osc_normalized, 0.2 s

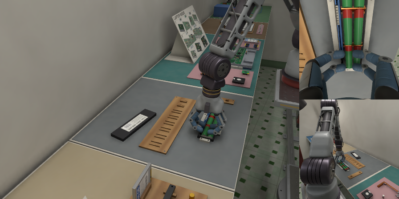R 593 426 17, 0 0 -100, -100 -1 0, 16, tips 19 -17 130, 18 15 131, -18 15 131, -18 -16 131. Base. Camera 459 1222 583, 36 -80 -49, -91 -41 0

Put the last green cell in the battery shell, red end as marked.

[0.000, 0.000, 0.000, 0.000, 0.000, 0.000, 0.71, 0.000, 0.000, 0.000, 0.000, 0.000, 0.000, 0.000, 0.008, -0.002, 0.000, 0.000, 0.000, 0.000, 0.000, 0.000]
